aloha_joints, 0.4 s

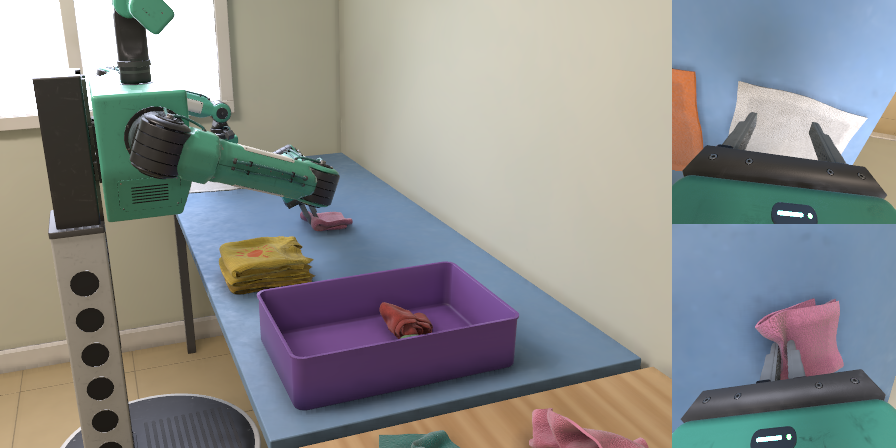R joints 68 -9 -93 79 46 -87 1, 539 204 23, 38 -1 -93, 93 0 38, 10. L joints 78 101 -98 97 90 -70 -94, 363 694 70, 0 -1 -100, -100 0 0, 78. Torso joints 634. Base. Camera -58 -1732 740, 31 89 -34, 94 -33 -2
[1.366, 1.764, -1.703, 1.692, 1.574, -1.230, -1.649, 0.71, 1.190, -0.162, -1.623, 1.372, 0.807, -1.511, 0.014, 0.09, 0.634, 0.000, 0.000, 0.000]

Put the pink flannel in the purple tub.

[1.365, 1.762, -1.703, 1.690, 1.574, -1.230, -1.649, 0.71, 1.191, -0.162, -1.641, 1.380, 0.771, -1.504, 0.034, 0.05, 0.634, 0.000, 0.000, 0.000]
